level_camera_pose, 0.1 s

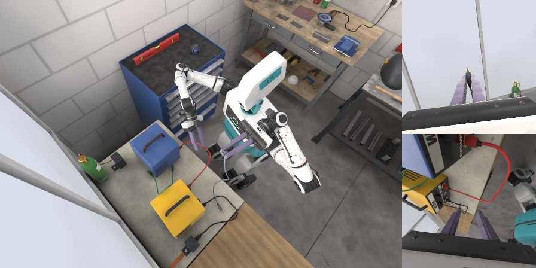R 42 1131 548, 30 69 -66, 68 32 65, 46. L 120 708 320, -82 -1 -57, -57 0 82, 14. Base. Camera 1314, 4 87 49, 100 -4 0
R511783387530569434568532565046 L530677330418499443443500582014 B500500500

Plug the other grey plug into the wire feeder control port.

R513783384530562428581524554046 L529668330416495446446500584000
